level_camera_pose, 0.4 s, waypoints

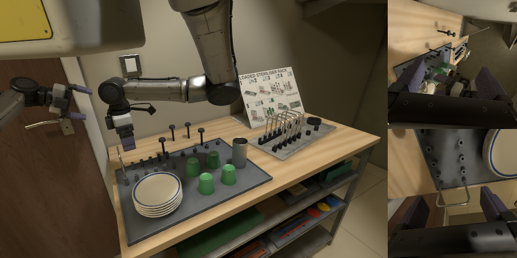R -250 307 560, 0 100 0, 45 0 -89, 94. L -425 208 677, 76 45 48, 44 -89 14, 94. Base. Camera 474, -3 45 89, 100 6 0
R438577390500600500545500411094 L394552419576545548544411514094 B500500500

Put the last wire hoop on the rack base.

R429577387500600500544500410094
